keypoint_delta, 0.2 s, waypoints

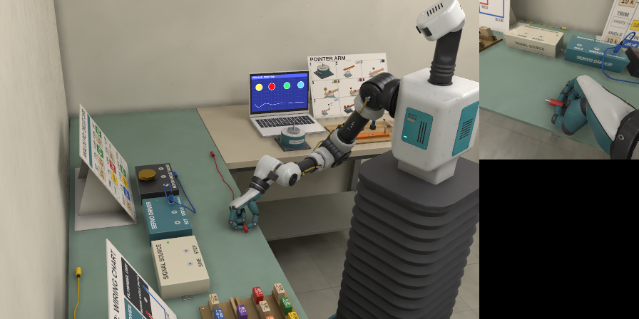R 51 980 1389, 11 87 -49, -97 -1 -23, 2, tips 18 34 106, 19 57 108, 7 44 66, -10 40 58, -21 40 53. Base. Camera 977, 2 46 89, 100 -4 0

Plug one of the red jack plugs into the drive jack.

R499478500496501498505501501t500507497i501491495m500500497r500501499l500501499 B500500500
